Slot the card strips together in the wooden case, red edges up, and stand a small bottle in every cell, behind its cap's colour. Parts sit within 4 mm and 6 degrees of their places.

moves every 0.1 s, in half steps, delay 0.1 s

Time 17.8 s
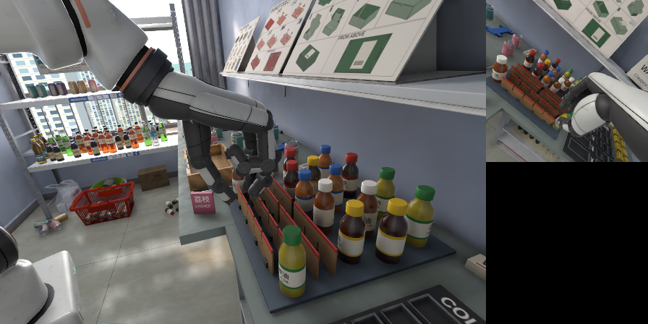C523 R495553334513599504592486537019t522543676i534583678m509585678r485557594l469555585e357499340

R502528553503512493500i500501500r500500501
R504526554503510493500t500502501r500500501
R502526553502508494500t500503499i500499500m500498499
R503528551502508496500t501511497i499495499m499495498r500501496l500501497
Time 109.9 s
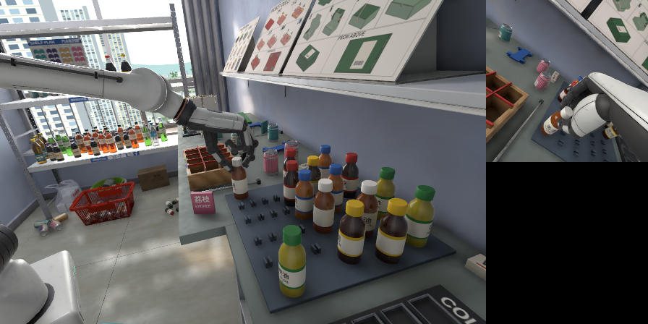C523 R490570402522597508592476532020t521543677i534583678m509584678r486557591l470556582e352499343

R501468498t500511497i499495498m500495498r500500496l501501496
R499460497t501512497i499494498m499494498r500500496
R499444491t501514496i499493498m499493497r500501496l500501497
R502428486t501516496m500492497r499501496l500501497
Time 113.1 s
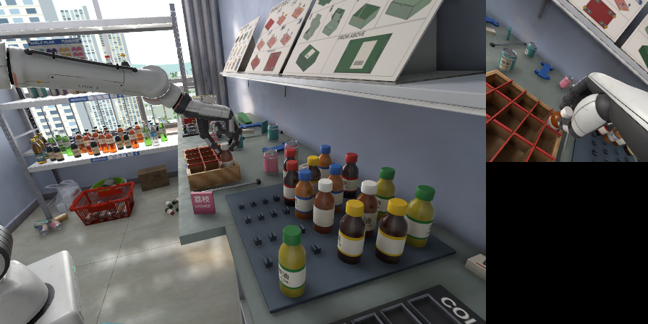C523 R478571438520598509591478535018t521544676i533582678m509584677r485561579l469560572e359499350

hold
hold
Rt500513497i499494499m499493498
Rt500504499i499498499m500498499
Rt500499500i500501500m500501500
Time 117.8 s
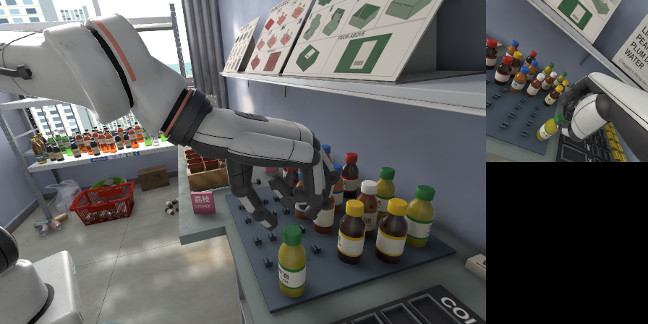C523 R513560324524597505595476517040t521536676i533597678m509597678r486557594l470556584e367500337

R502538494
R499532497
R498532499
R500528500
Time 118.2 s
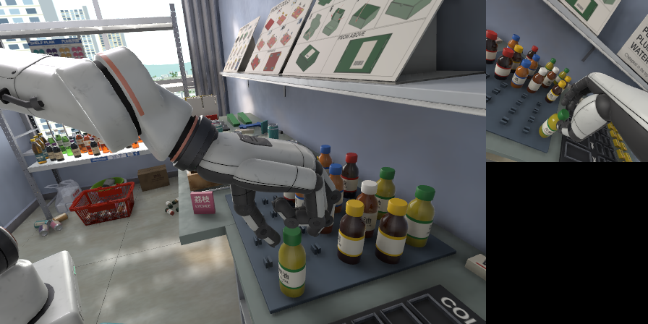C523 R513568323524597505595476517040t521536676i533597678m509597678r486557594l470556584e368501337

R499518502
hold
hold
hold
R498498499t500502500i500498500m500497500
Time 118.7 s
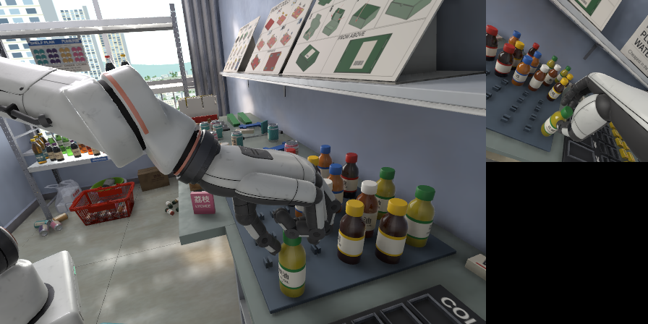C523 R513571323524597505595476517040t521536676i533597678m509597678r486557594l470556584e369501337

Rt500504500i500496500m500495500
Rm500495500
Rt500504500i500496500m500495500
Rt500503500i500496500m500495500
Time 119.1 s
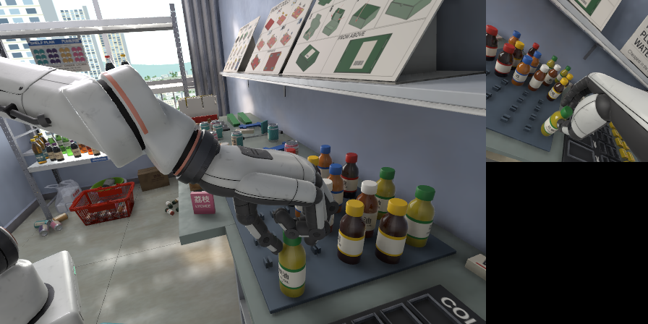C523 R513570323524597505595476517030t521540676i533593678m509591678r486557594l470556584e369501337

Rt500503500i500496500m500495500
Rt500503500i500496500m500495500
Rt500503500i500496500m500495500
Rt500499500i500496500m500500499
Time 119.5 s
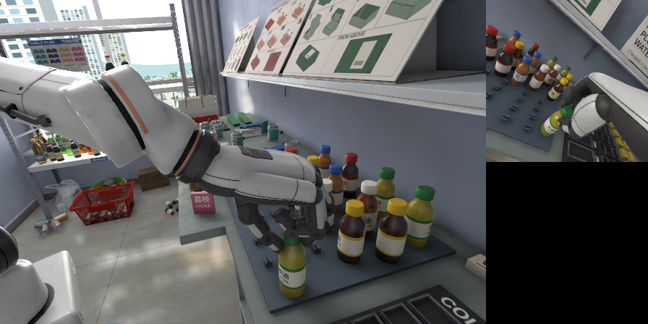C523 R513570323524597505595476517023t521543677i533587678m509586679r486557594l470556584e369501337

Ri500496500m500501499
Ri500496500
Rt500504500i500499500m500498500
Rt501510498i499497499m500496499r500500497l500500498
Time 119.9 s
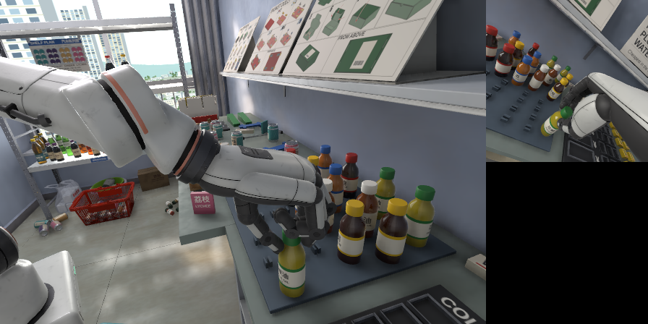C523 R513570323524597505595476517022t521542677i534584678m509587678r486557594l470556584e369501337

Rr500500496l501500496
Rt501509497i499495498m499495498r500500496l501501496
Rt501510498m499494498r500500496l501501496
R497496501t501511497i499494498r500500496l501501497
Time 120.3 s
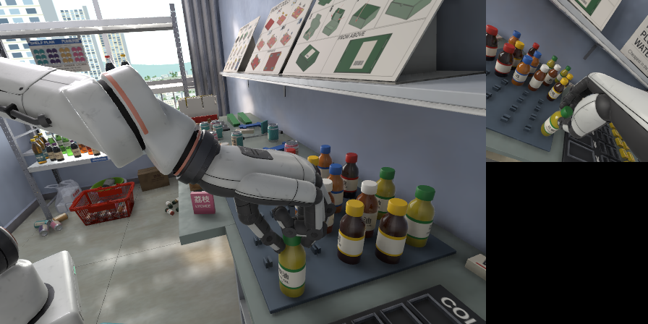C523 R513571323524597505595476517019t521544676i533584678m508586677r486557589l470557580e369501337

R497488501t501512497i499494498m500494498r500501496l500501497
R497476501r500501496l500501497
R497466501t501513497i499493498m500493498r500501496l500501497
R498462506r500501496l500501497
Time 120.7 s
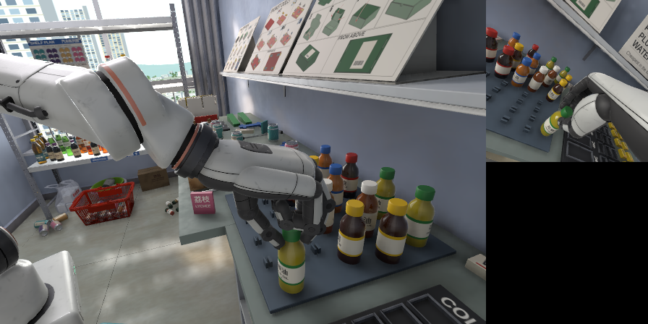C523 R513567323524597505595476517019t522544676i533584678m509585678r486558584l469558575e368501337

R493466521t501515496i499492498m500493497r500501497l500501497
R487468542t501517495i499492497m500492496r499502498l500501498
R477468571500498500500t501518495r499502498
R471468590
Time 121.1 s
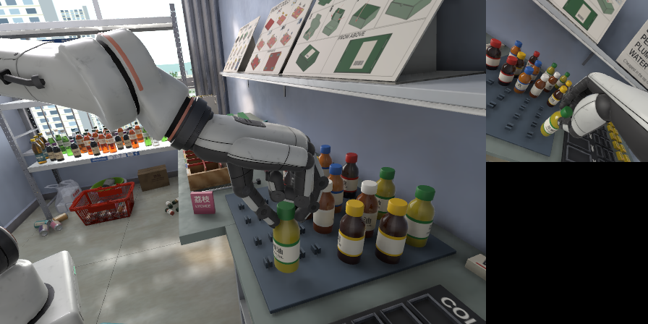C523 R511560332524597505595476518018t521544676i534583678m509585677r486560580l469559573e364500339

R468468599500498500500r500501499
R469466602500496500500
R467466605500494500500
R468468604
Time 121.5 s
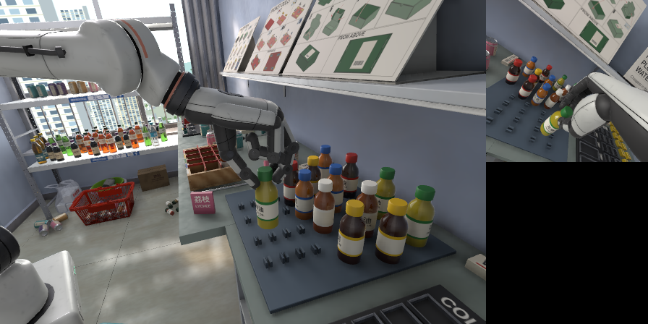C523 R504554354524597505595476520018t521544676i534583677m509585678r486561580l469559572e355499342

R469468602502494501500
R469466602502494501500
R469468602502494501500
R468466604502494501500
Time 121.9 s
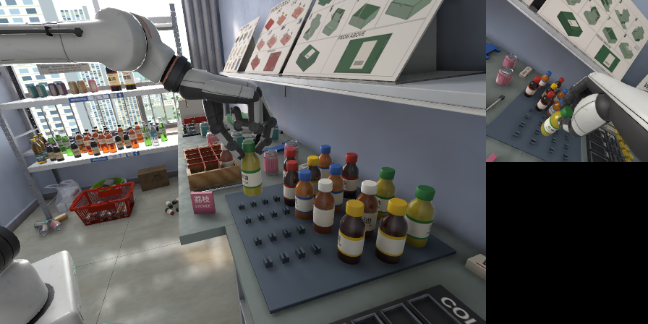C523 R497547377524597506594476523018t521544676i534583677m509585678r486561580l469559572e350498342

R469468602502492501500
R469468602502492501500
R469468600502494501500
R468470604502494501500
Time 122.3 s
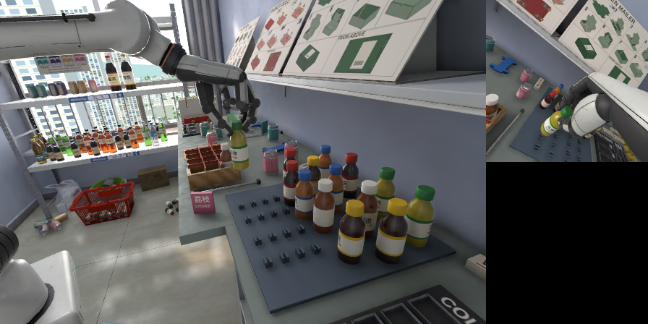C523 R490540399523597507593476527018t521544676i534583677m509585678r486561580l469559572e351499342

R469472602502494501500
R468472604502492501500
R469474602
R468478604504494502500
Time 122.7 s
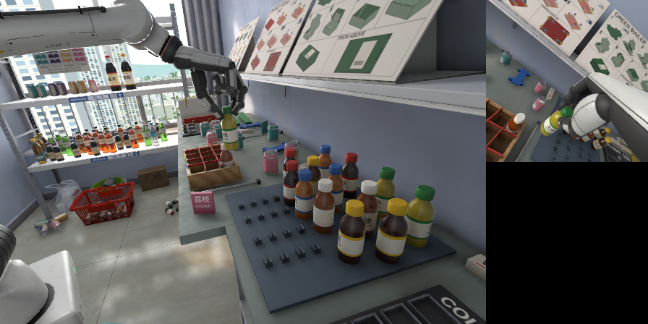C523 R484535422523597508592476531018t521544676i534583677m509585677r486561580l469559572e355499346

R469486602502494501500
R469492602503494499500
R469506600503494499500
R469522591
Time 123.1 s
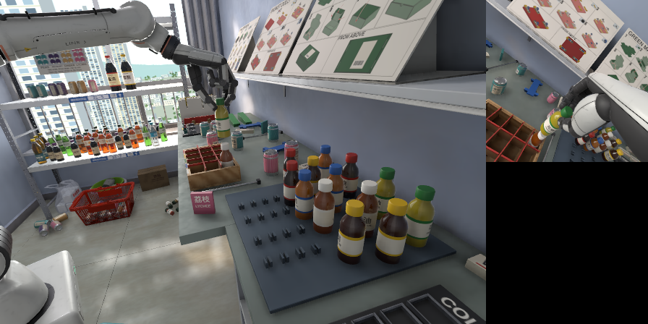C523 R477534445522597509591476534018t521544676i534583677m509585677r486561580l469559572e361500353

R472542584
R475552570502498501500
R479548550
R485534531503498499500
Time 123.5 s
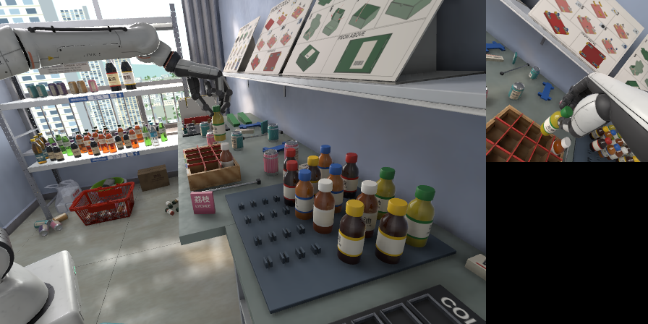C523 R471545461522597509591477535018t521544676i534583677m509585677r486561580l469559572e364501359

R492514514
hold
hold
hold
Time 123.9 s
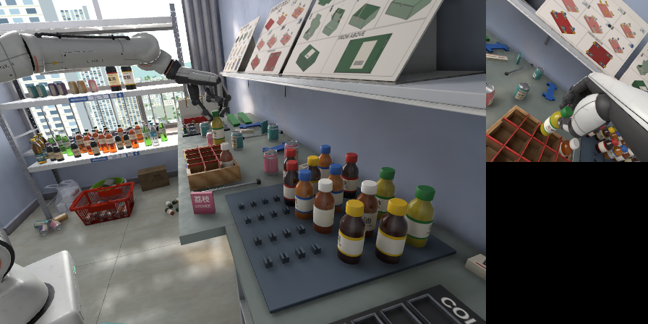C523 R470547463522597510590476536018t521544676i534583677m509585677r486561580l469559572e364501359

hold
hold
R500496496
R500496494
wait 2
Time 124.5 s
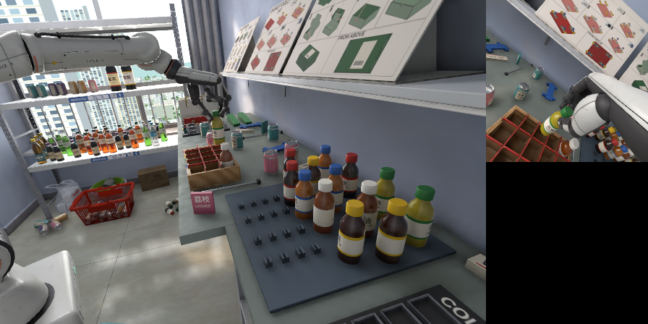C523 R471547463522597510590476536018t521544676i534583677m509585677r486561580l469559572e364501359

hold
R498514499497500501500
R498530499497500503500
R500542500497500503500
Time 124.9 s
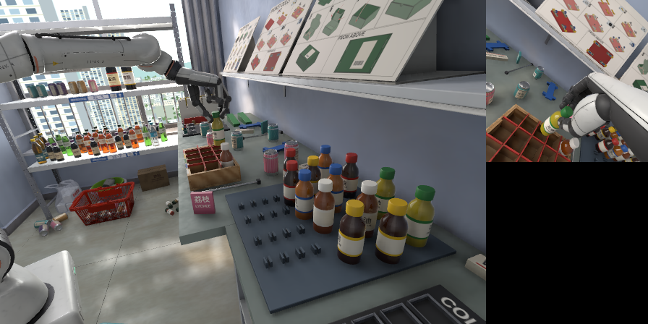C523 R471550463521597509590477536018t521544676i534583677m509585677r486561580l469559572e364501360

R499542497
R499548497
R499554497
R499556497
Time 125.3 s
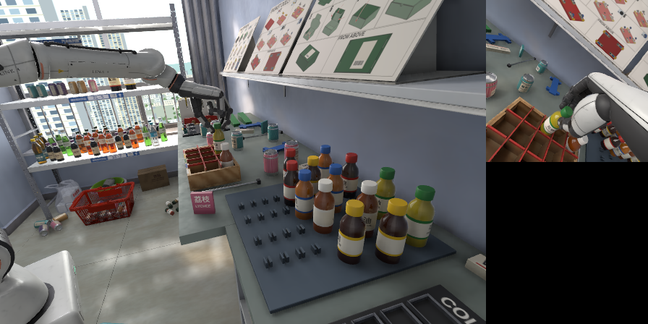C523 R471562463521598508590478536018t521544676i534583677m509585677r486561580l469559572e364502360

R499552497
R499536497
R499522497
R499508497
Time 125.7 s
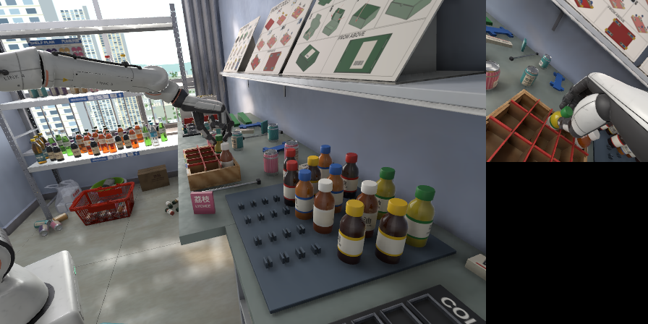C523 R471571463521598508590478536018t521544676i534583677m509585677r486561580l469559572e365502361

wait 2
Rt501509498i499497499m500495498
Rt500499500i500499500m500499500
Ri500501500m500501500
R499498497t500499500i500501500m500502500
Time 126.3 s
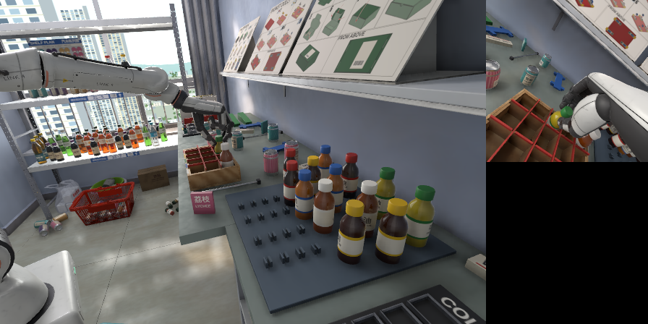C523 R471571463521598508590478536020t522543677i534584678m509586678r486561580l469559572e365502361

R499486497t500499500i500502500m500502500
R501470498t500498500i500503500m500503500
R499458497t500492500i500512500m500509500r500499502l501498503
R500458496t500492500m500509500r500497509l501496505
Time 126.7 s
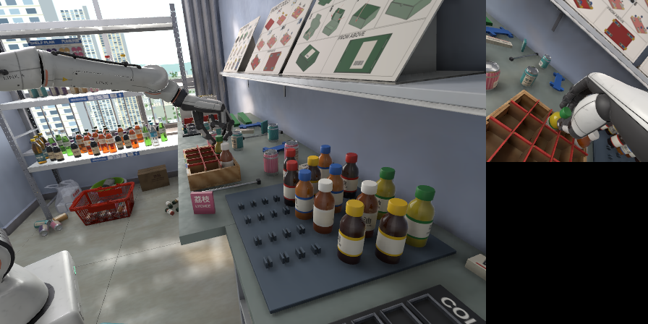C523 R471567463521598508590478536027t521540677i534587678m509589678r486561580l469559572e365502360

R505462489t500495500i500507500r500499507l501497507
R513466479t500501500r500499503
R528470459t500502500r500500503
R542474440500502500500l500500502
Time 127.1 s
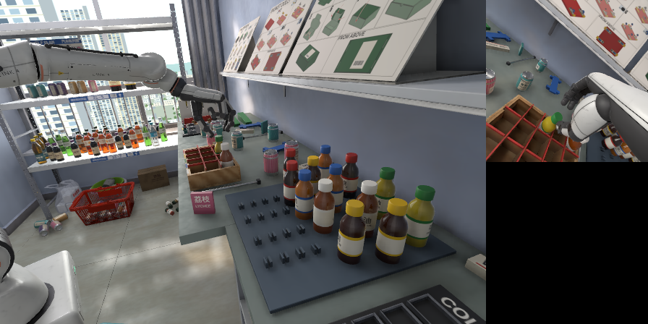C523 R473559460521597508590478536041t521535677i534597678m509597678r486558587l470556580e364501358

R553478424501506498500r500500503l500500502
R557480420502510496500r500500503l501500502
R560486417502512496500r500500503l501500503
R560492417502512496500
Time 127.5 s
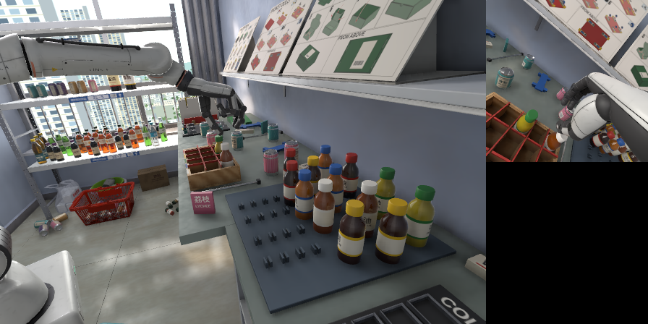C523 R485555444522597508592476532040t521536677i534597678m509597678r486558591l470555582e364501354

R561498415500512496500r500499502l500500502
R559498416500514494500
R559500416500514494500
R559502416500514496500
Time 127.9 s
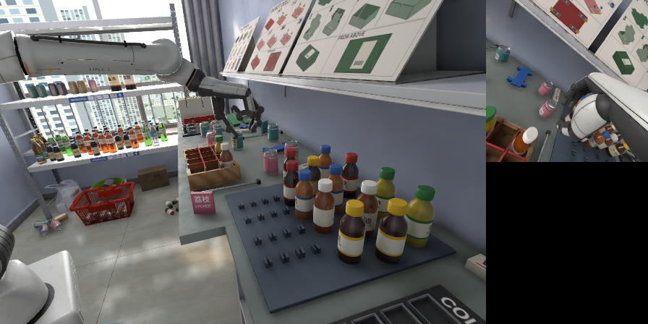C523 R498555426526596507594474523040t521536677i534597678m509597678r486557594l470555585e366501352

R560504417500514496500
R560504419500514494500
R560502417500512494500
R558502418500510496500
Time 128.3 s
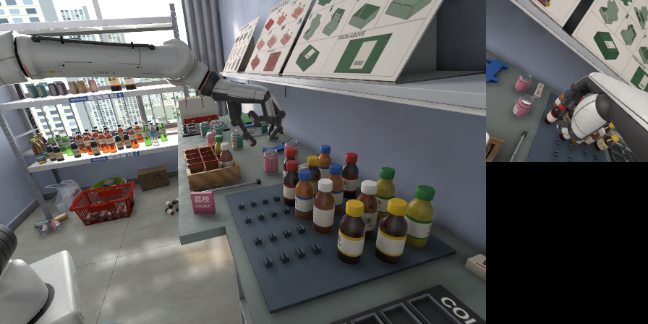C523 R512556408529596505595471513040t521536677i534597678m509597678r486557594l470555585e370501351

R556504422
R551506430
R537510448
R521514465
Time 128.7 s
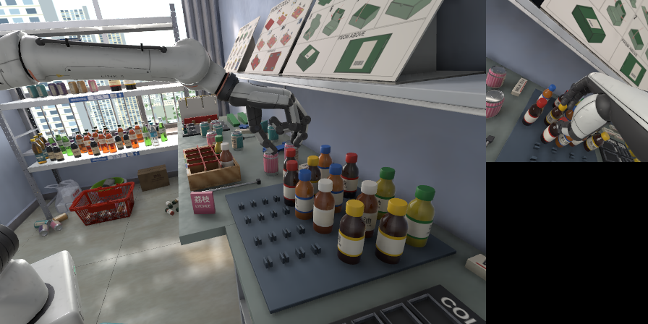C523 R524557392529596504595470510040t521536677i534597678m509597678r486557594l470555585e376503350

R508510486
hold
R498498499
hold
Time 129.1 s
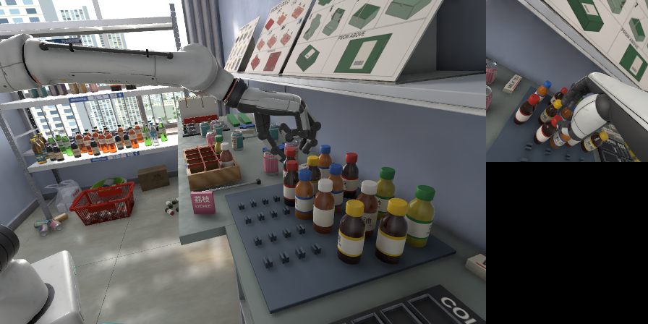C523 R526559389530595504595470510040t521536677i534597678m509597678r486557594l470555585e377503350

R496502498t500503500i500498500m500497500
R496522500t500505500i500496500m500495500
R493542501t500505500i500496500
R494550500t500505500i500496500m500495500
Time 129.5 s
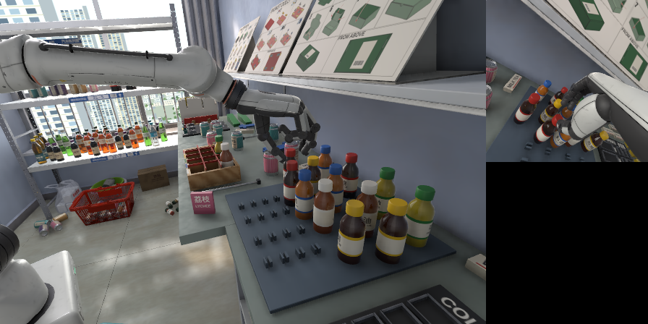C523 R526563389530595503595470510033t521540677i534594678m509593678r486557594l470555585e376503350

R496540498t500504500i500496500m500495500
R498522499t500499500i500496500m500495500
Ri500496500m500495500
Ri500496500m500495500
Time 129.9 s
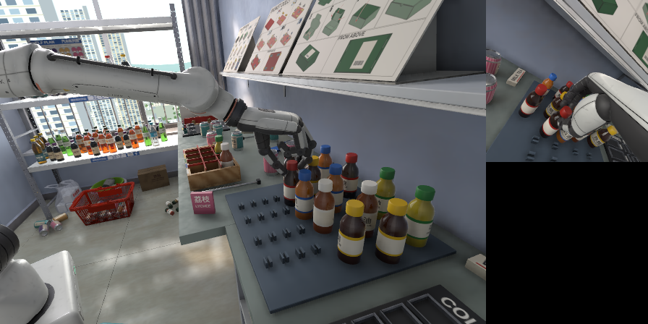C523 R525570389530595504595470510025t521542677i534589678m509588678r486557594l470555585e377503350

Ri500496500m500501500
Ri500496500m500502500
Ri500495500
Ri499495500
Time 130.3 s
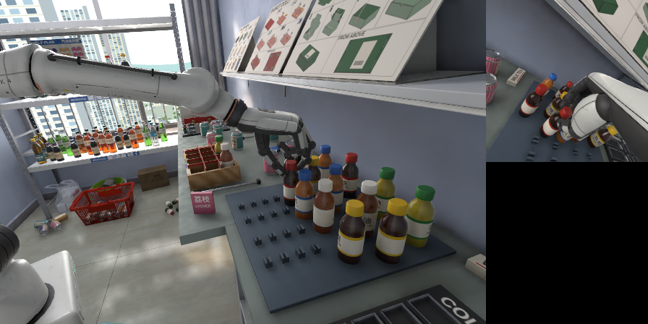C523 R525570389530595503595470510024t521540677i534584678m509587678r486557594l470555585e377503350

Rt500506499i499499499m499497499r500500499l501500499
Rt501511497i499498498m499495498r500500496l501501496
R498496499t501510498
R498486499t501509498i499496499m500495498r500500496l501501496
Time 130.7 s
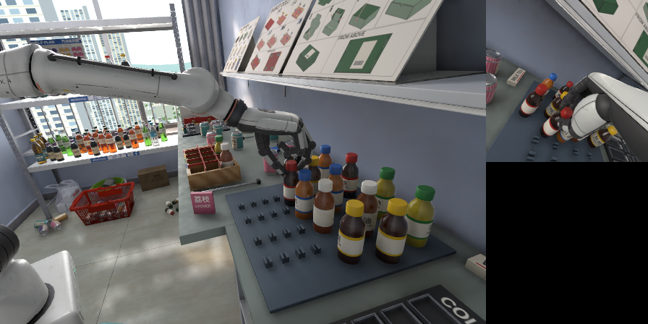C523 R525570389530595503595470510020t522543676i534583677m509586678r486557591l470556582e377503350

R498476499t500510498i499495499m500494498r500500496l501501496
R498466499t500512497i499494498r500500496
R495458502i499495498r500501496l500501497
R484450513t501513496i499495498m500494497r500501496l500501497
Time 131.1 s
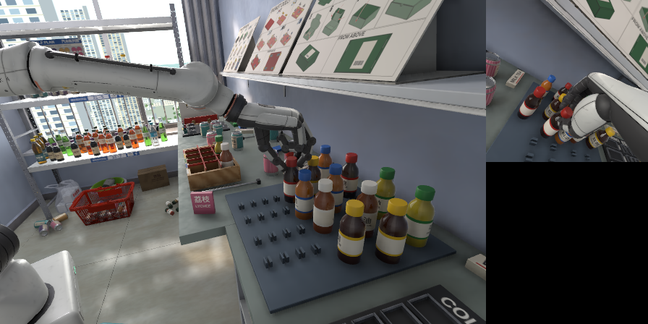C523 R525565389530595503595470510019t521543676i534582677m509586678r486557586l470557578e376503350

R473440528t501515496i499494498m500493497r500501496l500501497
R463430543t502517495i499493497m500492496r499501496l500501497
R455426557500496500500i499493498r499501497
R452430569500494500500r499502498l500501498
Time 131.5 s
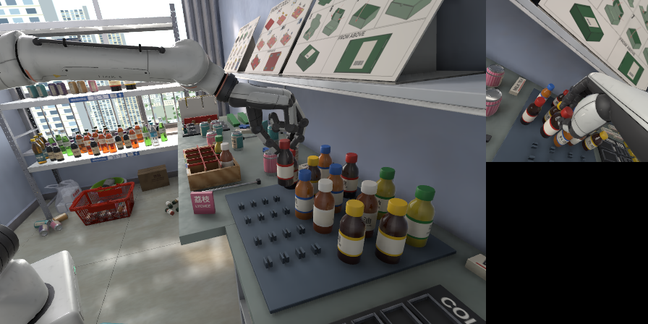C523 R520552397531595504595469510018t521544676i534582677m509586677r486558581l469559573e371501350

R453438576500494500500
R457454582499492502500
R457468588501490503500
R457482593501490503500
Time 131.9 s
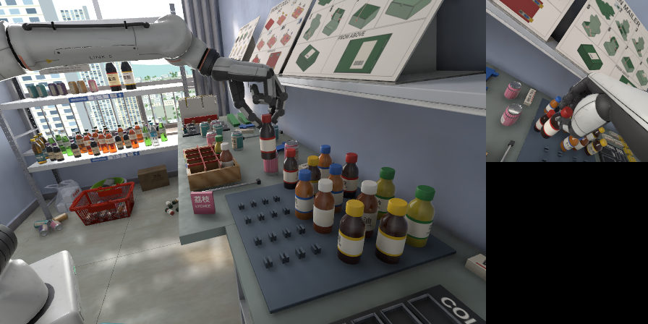C523 R510541414530595505594469516018t521544676i534582677m509586677r486560580l469560572e369501353

R456488596502490501500
R457494595500490500500
R456494596502490501500
R457498595502490501500
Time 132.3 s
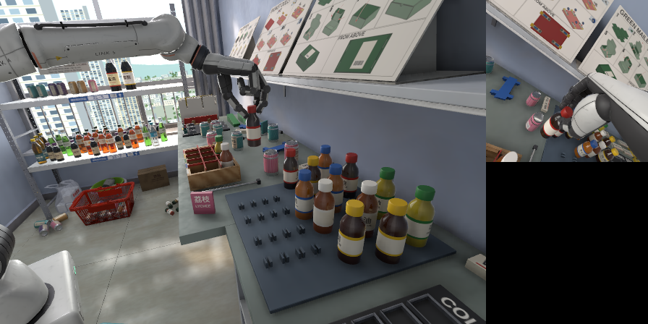C523 R500539435529595506593470522018t521544676i534582677m509586677r486560580l469560572e370502358

R457500595502490501500
R455500594502490501500
R453500593502490501500
R449500592502490501500
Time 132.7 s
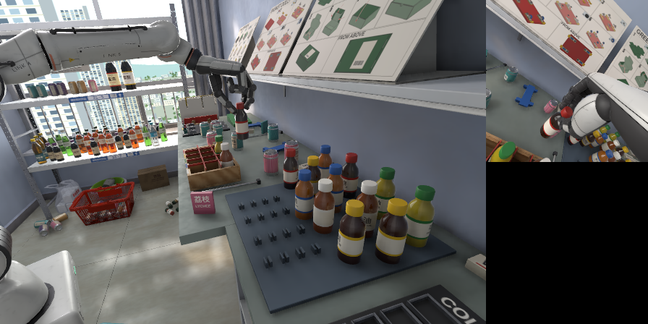C523 R491540456528596509591470528018t521544676i534582677m509586677r486560580l469560572e372504365

R446502588502492501500
R438504582502492501500
R429506572500494500500
R425514562500496500500
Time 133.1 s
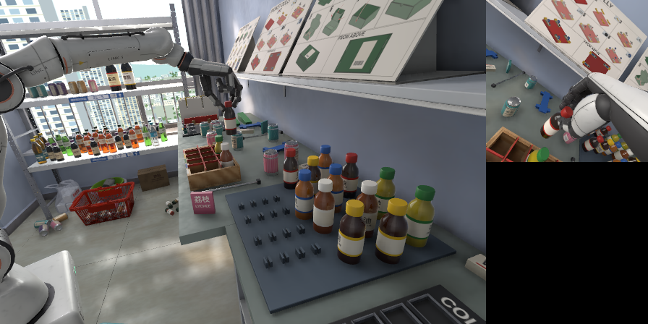C523 R478541476527596511590471533018t522544676i534582677m509586677r486560580l469560572e371506371

R428520553
R445520538501498503500
R464516524
R483506510
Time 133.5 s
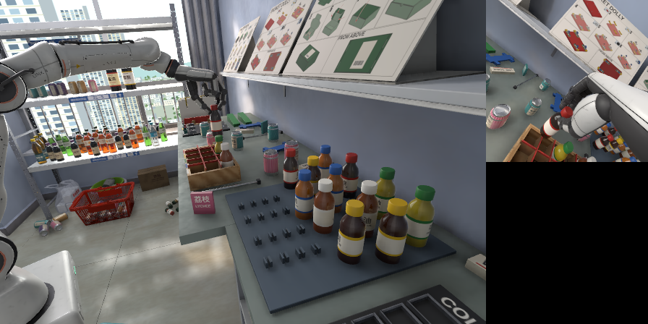C523 R464545486527596511589471535018t522544676i534582677m509586677r486560580l469560572e368506374

hold
hold
R500496496
R499500497
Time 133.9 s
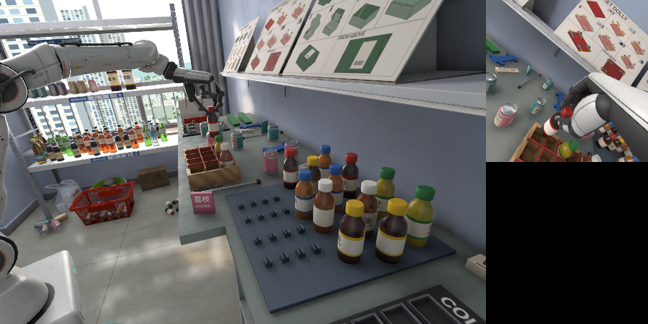C523 R463546487526596511589471535018t522544676i534582677m509586677r486560580l469560572e368507374

R498514499
R497530501503500499500
R498540499
R499542497
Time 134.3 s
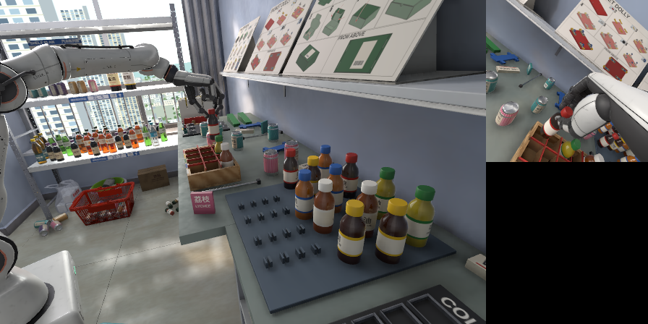C523 R463551488527596512589471535018t522544676i534582677m509586677r486560580l469560572e368506373

R499548497
R499554497
R499556497
R499550497
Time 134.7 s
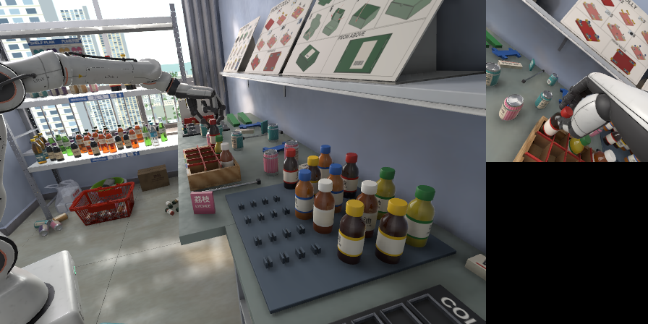C523 R463563488527596512589471535018t522544676i534582677m509586677r486560580l469560572e368506373

R499538497t500516496m499491497r500502499
R501524498
hold
R500500496
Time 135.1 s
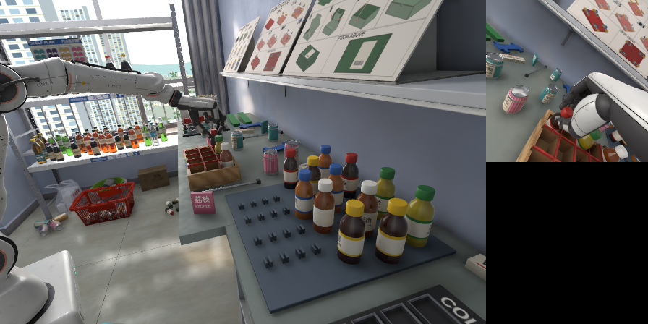C523 R463570488527596512589471534018t521544676i534582677m509586678r486561579l469560572e368506374

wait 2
Rt501512497i499495498m500493497
Rt500504499i500498499m500498499
Rt500499500i500501500m500501500
R501498498t500499500i500501500m500501500
R501486498t500498500i500502500m500501500
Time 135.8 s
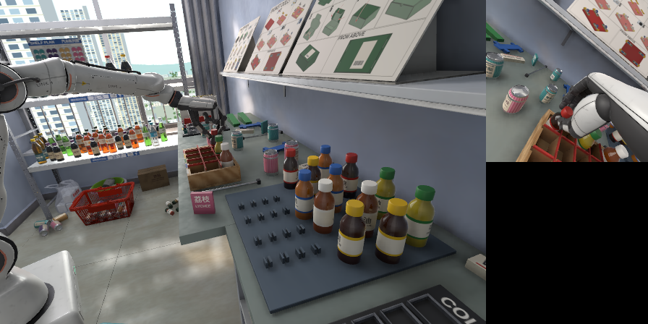C523 R463570488527596512589471534021t521543676i534584678m509588678r486561579l469560572e368506374

R499472497t500498500i500502500m500502500
R500460496t500495500i500507500m500506500r500499502l500499502
R500458496t500491500i500511500m500509500
R505462489i499510500r500497508l501497507
